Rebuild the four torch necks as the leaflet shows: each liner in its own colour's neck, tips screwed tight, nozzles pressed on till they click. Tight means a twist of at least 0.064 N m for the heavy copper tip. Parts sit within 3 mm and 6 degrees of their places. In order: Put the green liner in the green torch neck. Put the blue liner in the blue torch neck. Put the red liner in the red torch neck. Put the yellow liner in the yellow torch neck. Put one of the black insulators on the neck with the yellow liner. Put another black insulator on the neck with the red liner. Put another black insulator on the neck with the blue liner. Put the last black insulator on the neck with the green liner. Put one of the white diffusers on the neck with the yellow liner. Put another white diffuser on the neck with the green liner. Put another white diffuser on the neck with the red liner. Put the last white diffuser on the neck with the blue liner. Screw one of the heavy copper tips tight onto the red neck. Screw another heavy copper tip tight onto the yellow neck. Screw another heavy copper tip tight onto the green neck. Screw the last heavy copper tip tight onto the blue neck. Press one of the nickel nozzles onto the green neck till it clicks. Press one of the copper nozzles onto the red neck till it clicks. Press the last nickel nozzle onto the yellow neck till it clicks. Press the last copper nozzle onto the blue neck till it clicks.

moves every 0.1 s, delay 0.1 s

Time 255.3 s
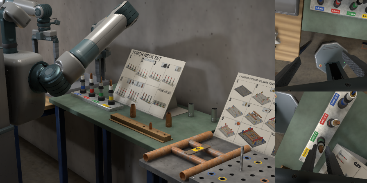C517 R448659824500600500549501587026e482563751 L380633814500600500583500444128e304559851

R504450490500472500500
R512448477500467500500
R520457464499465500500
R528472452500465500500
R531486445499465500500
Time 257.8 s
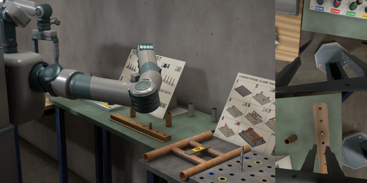C517 R506668721500600501413500451026e501626640 L380633813500600500583500444128e304559851

R507510487499488499500
R502504495499495499500
hold
hold
hold
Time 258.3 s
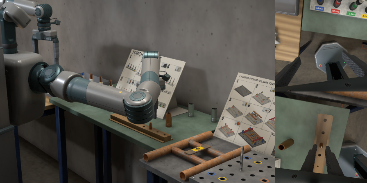C517 R510673714500600500423500436026e497632635 L380633813500600500583500445128e304560851

hold
hold
hold
R498498501
hold
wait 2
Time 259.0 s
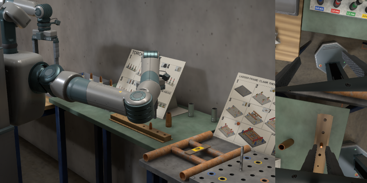C517 R510673714500600500423500436026e497631635 L380633813500600500583500444128e304560851

R498510499
R498520499
R499528499
R499527499
R499518499
hold
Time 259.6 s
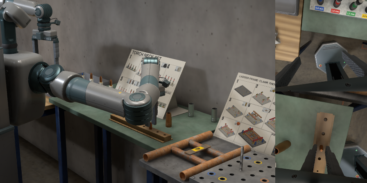C517 R510681714500600500423500436026e495633633 L380633813500600500583500444128e304560851

R498501500
R498499500500500500481
hold
hold
hold
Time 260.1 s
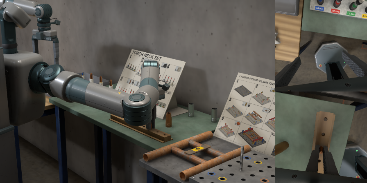C517 R510684714500600500423500436012e495633633 L380633813500600500583500444128e304560851

hold
R499499500500500500495
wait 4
R498488500500496500500
R497476502500490500500
R493460508500483500500
R488450517500478500500
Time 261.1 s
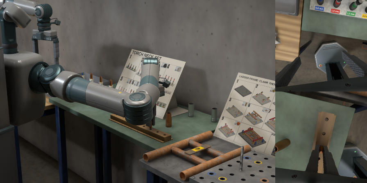C517 R510679715500600500428500431012e496632633 L380633813500600500583500444128e304560851

R481448529500474500500
R475453538500473500500
R470461546500472500500
R467468550500472500500e522453547
R465474552500472500500e518449551
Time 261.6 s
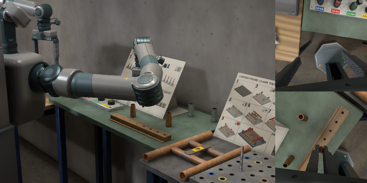C517 R501659730500600500461500408012e505619647 L380633813500600500583500445128e304560851

R464477553501472500500
R463481554501472501500
R463484556501472501500
R463486557500473501500
R463488557501473501500e501464567
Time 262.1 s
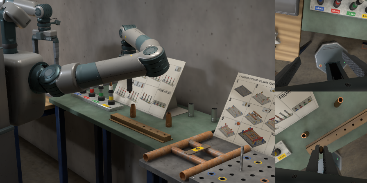C517 R485650753500600499503499400012e511598672 L380633813500600500583500444128e304560851

R463489557501472501500e498468567
R463491557501472500500e495472566
R463492557501472500500e492478569
R462493557501472500500e488482569
R463494558501472501500e485486568
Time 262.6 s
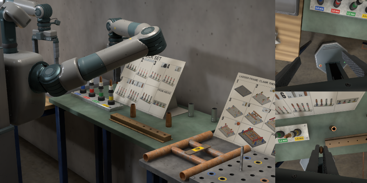C517 R469646779500600499544499410012e510583702 L380633813500600500583500444128e304559851

R463495558501472501500
R463495557501473500500
R463495557501473500500
R463496557501472500500e474498563
R463497557501472500500e471500562
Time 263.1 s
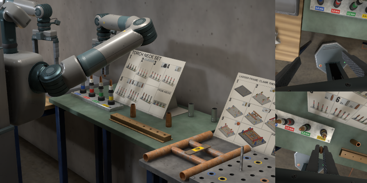C517 R453644804500600499578499437012e502579732 L380633813500600500583500444128e304559851

R464497556501472500500e469502559
R464498556501472500500e467505557
R464499557501472500500
R464500557502472500500
R464502557502473500500
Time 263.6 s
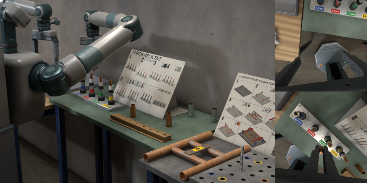C517 R437644830500600498597500476012e488579759 L380633814500600500583500444128e304559851

R465504556502473500500
R465509555501473500500e453516548
R468513552501473499500e452517544
R476518539501478499500e464519533
R486520524502484499500e479517521
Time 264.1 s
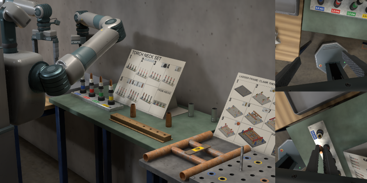C517 R421647854500600498598501517012e468586781 L379633814500600500583500444128e304559851

R495514510502491500500
hold
hold
R500499499
hold
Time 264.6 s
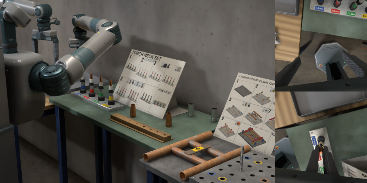C517 R419652859500600500596500528012e463590786 L380633813500600500583500444128e304559851

hold
hold
R502500498
R502500497
hold
R501499498
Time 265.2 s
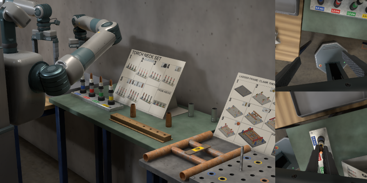C517 R419652859500600500596500528012e463590786 L379633814500600500583500445128e304559851

hold
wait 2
R500506498
R500513497
R500517497
R500515498500503500500
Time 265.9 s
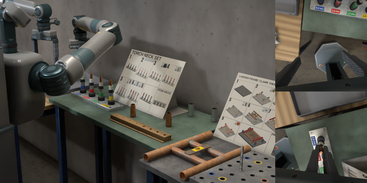C517 R419654859500600500596500528012e464591786 L379633814500600500583500444128e304559851

R500509499500522500500
R500503499500543500500
R500500498500558500500e496491499
R500500498501564500500
R500500498500565500500
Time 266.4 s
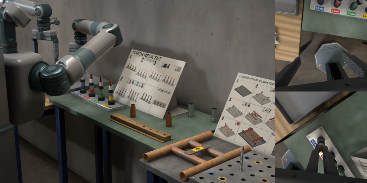C517 R419658859500600500599500487012e464591786 L379633814500600500583500444128e304559851

R500500498500565500500
R500500498500565500500e494489499
R500500498501565500500
R500500498500565500500
R500500498500566500500
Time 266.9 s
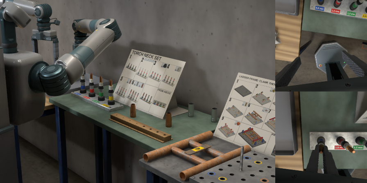C517 R419659859500600500542500409012e462586785 L379633814500600500583500444128e304559851

R500500498500566500500e491486498
R500500498501566500500
R500500498500565500500
R500500498500565500500
R500500498500565500500e488486499
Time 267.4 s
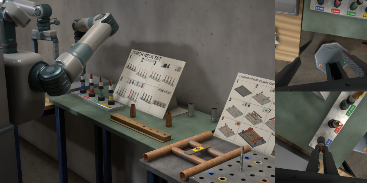C517 R419659859500600500446500416012e458579784 L379633814500600500583500444128e304559851

R500500498501565500500
R500500498501565500500
R500500498500565500500
R500500498500565500500e482485499
R500500498500566500500
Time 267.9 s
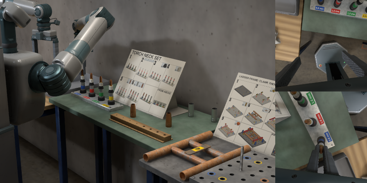C517 R419659859500600500400500500012e453572782 L379633814500600500583500444128e304559851

R500499498500566500500
R500499498500565500500
R500499498500565500500
R500499498500565500500
R500499498500565500500e474487501
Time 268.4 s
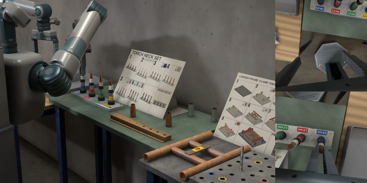C517 R419659859500600500446500584012e445565781 L379633814500600500583500444128e304559851

R500499498500565500500
R500499498500563500500
R501499498500560500500e481495502
R501499498500544500500e491500502
hold
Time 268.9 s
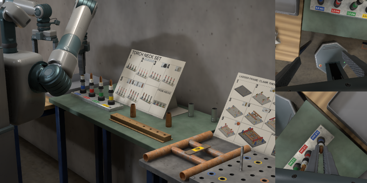C517 R419659859500600500540500592012e435559780 L379633814500600500583500444128e304559851

R501499498500508500500
hold
hold
R500499498500500500510
R500499498500500500509
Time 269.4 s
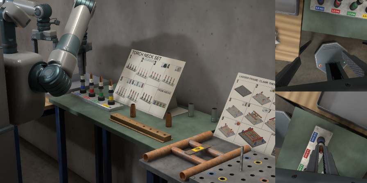C517 R419659859500600500558500581012e434558780 L379633814500600500583500445128e304559851

hold
hold
R500499499500498500500
R500500498500481500500e523514504
R500500498500459500500e546528506
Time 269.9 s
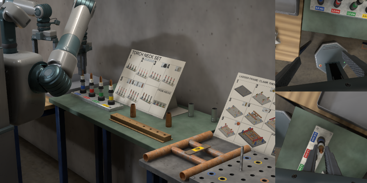C517 R419659858500600500557500582021e434558780 L379633814500600500583500444128e304559851

R501499499500441500500e551534506
R503499500500435500500
R501499500500433500500
R499499498500433500500
R499498498501432500500
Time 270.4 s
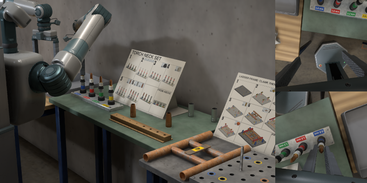C517 R419659859500600499471501596021e450569782 L380633814500600500583500444128e304559851

R500499498500432500500
R501499499500432500500
R501500499500432500500
R500499499500432500500e510518504
R500499498500432500500
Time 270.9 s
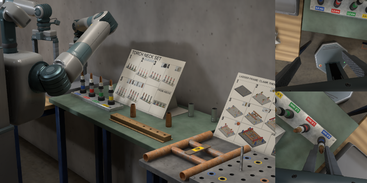C517 R419659859500600500403500523021e457577783 L379633814500600500583500444128e304559851

R499499498500432500500
R500499498500433500500
R501499499500433500500
R501499499500433500500e505515504
R500499499500432500500
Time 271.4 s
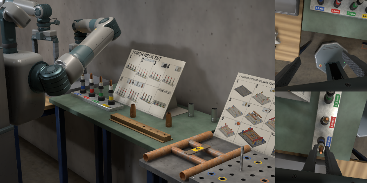C517 R419659858500600500431500428021e462585784 L379633814500600500583500444128e304559851

R500499498500432500500
R500499498500432500500
R500499498500432500500
R500500499500432499500
R500499498500434499500e501512504
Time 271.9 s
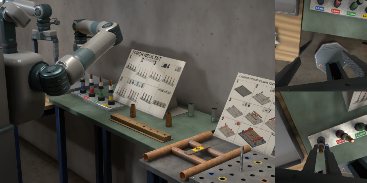C517 R419659858500600500528500404021e464591785 L379633814500600500583500444128e304559851

R500499498500451500500
R501499498500473500500
hold
R500499499500498500486
hold
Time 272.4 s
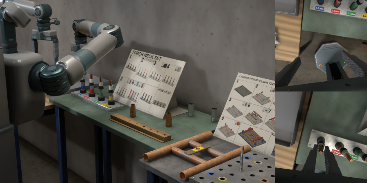C517 R419659858500600500574500432021e465594786 L379633814500600500583500444128e304559851

hold
hold
R501499498500502500500
R501499498500519500495
R501499498500541500500
R501499498500559500500e495490500
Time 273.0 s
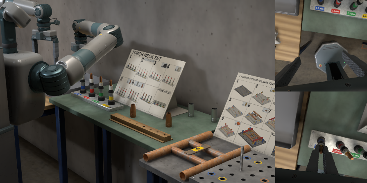C517 R419659859500600500565500424012e465594786 L379633814500600500583500445128e304559851

R501499498500566500500
R501499498500568500500
R501499498500568500500
R501499498500568500500e493487499
R501499498500568500500
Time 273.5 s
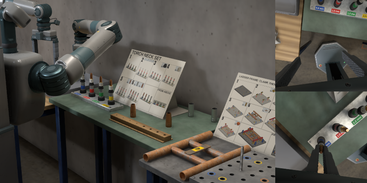C517 R419659859500600500471500404012e463589785 L379633814500600500583500445128e304559851

R501499498500569500500
R501499498500569500500
R501499498500568500500
R501499498500568499500e489484498
R501499498500568499500
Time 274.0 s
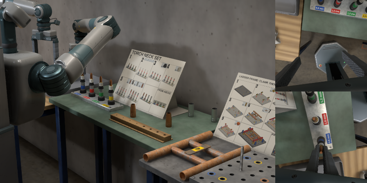C517 R419659859499600500403499477012e461583784 L379633814500600500583500444128e304559851

R501499498500568499500
R501499498500568500500
R501499498500568500500e485483499
R501499498500568500500
R501499498500568500500
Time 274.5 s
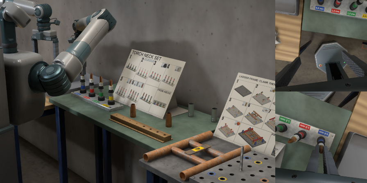C517 R419659859499600500431500573012e456575783 L379633814500600500583500444128e304559851

R501499498500568499500
R501499498500568499500
R501499498500568499500
R500499498500566500500
R501499498500549500500
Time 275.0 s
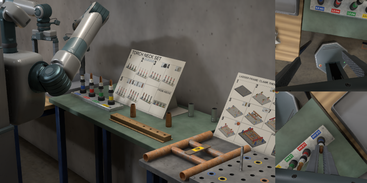C517 R419659859500600500528500596012e448567781 L379633814500600500583500444128e304559851

R501499498500527500500
hold
hold
hold
R501498498500499500510
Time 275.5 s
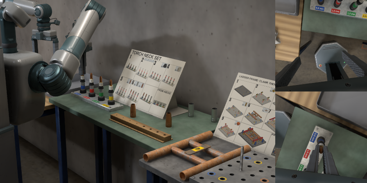C517 R419659859500600500559500581012e444564781 L379633814500600500583500445128e304559851

R501498498500499500509
R500498498500498500500
R500499499500481500500
R499499499500459499500
R500500499500441500500
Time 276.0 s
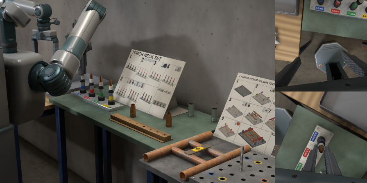C517 R419659858500600500548500588021e445564781 L379633814500600500583500444128e304559851

R500500498500434500500e517518504
R501499498500433500500
R500499498500432500500
R500499499500432500500
R500499499500432500500
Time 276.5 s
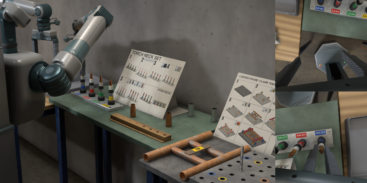C517 R419659858500600500451500587021e452571782 L379633814500600500583500444128e304559851

R501500499500433500500
R500499498500433500500
R500499498500432500500e510518504
R500499498500432500500
R500499499500432500500
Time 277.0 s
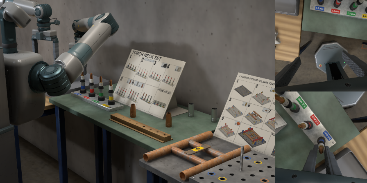C517 R419659858500600500400500502021e459579784 L379633814500600500583500444128e304559851

R500500499500432500500
R500499499500432500500
R501500498500432500500e506515503
R500499498500433500500
R500499498500433500500
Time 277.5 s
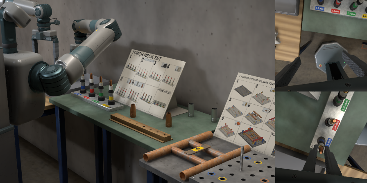C517 R419659858500600500448500415021e462586785 L379633814500600500583500444128e304559851

R500499499500432500500
R500499499499432500500
R501499499499432500500
R500499498500434500500e501511504
R500500498500451500500
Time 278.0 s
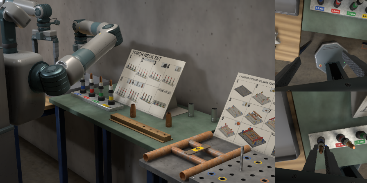C517 R419659859500600500547500412021e464592786 L379633814500600500583500444128e304559851

R500499498500473500500
hold
R500499499500498500486
hold
hold
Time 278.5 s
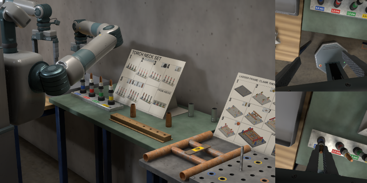C517 R419659858500600500574500432012e465594786 L379633814500600500583500445128e304559851

hold
R501499498500502500500
R501499498500519500500
R501499498501541499500
R501499498500559499500
R501500498500566500500
R501499498500568500500e495489499
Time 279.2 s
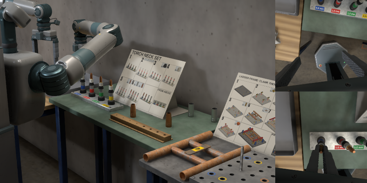C517 R419659859500600500542500409012e464592786 L379633814500600500583500445128e304559851

R501499498500568500500
R501499498500568500500
R501499498500568500500
R501499498500568500500e492486499
R501499498500569500500
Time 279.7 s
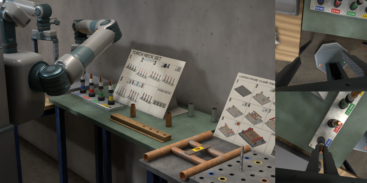C517 R419659859500600500443500418012e463587785 L379633814500600500583500445128e304559851

R501499498500569500500
R501499498500569499500
R501499498500568500500
R501499498500568500500e488484498
R501499498500568500500
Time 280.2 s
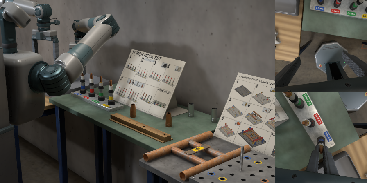C517 R419659859499600500400499509012e459580784 L379633814500600500583500444128e304559851

R501499498500568499500
R500499498500568499500
R500499498500568500500
R500499498500568500500
R500499498500568500500
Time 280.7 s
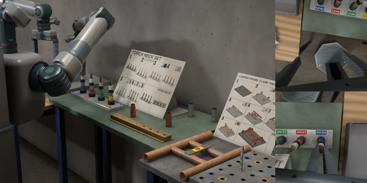C517 R419659859500600500457500590012e454572782 L379633814500600500583500444128e304559851

R500499498500568500500e478483500
R500499498500566500500
R500499498500549500500
hold
R501499498500509500500
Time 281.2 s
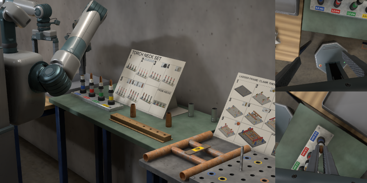C517 R419659858500600500552500586012e445565781 L379633814500600500583500444128e304559851

hold
hold
R500499498500500500510
hold
R500499499500498500500
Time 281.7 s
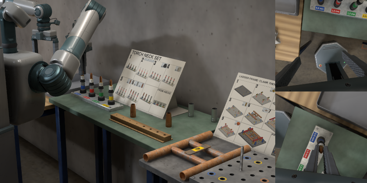C517 R419659858500600500558500581022e445564781 L379633814500600500583500445128e304559851

R500499499500482500500
R501499499500461500500
R501499499500445500500
R501499498500439499500
R500499498500438500500
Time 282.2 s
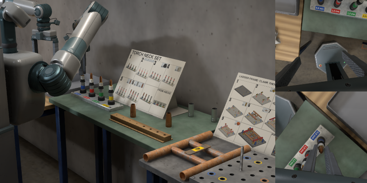C517 R419659858500600500524500597022e448567782 L379633814500600500583500444128e304559851

R500499498500437500500
R500500499500437500500
R501499499500437500500
R500500499500437500500
R500499498500437500500e510516503
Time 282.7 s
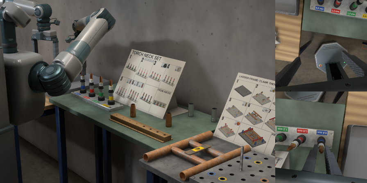C517 R419659858500600500434500575022e455575783 L379633814500600500583500444128e304559851

R500499498500437500500
R500499498500437500500
R500499499500437500500
R500499499500437500500
R500499499500437500500
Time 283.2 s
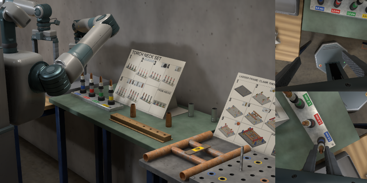C517 R419659858500600500401500488022e460582784 L379633814500600500583500444128e304559851

R500500498500436500500e506515503
R500499498500436500500
R500499498500437500500
R500499498500437500500
R501499499500437500500
